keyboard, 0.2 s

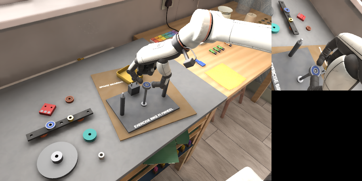R 80 521 557, 0 100 0, -95 0 32, 18, tips 25 39 154, 25 93 156, 9 64 89, -14 60 80, -31 59 73. Base. Camera 641, 5 70 71, 100 -7 0

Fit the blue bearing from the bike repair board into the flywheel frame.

> r22 s1 z7 thumb -1 -3 -1 index -1 5 0 middle 0 -1 8 ring 0 -3 9 little -1 -1 5
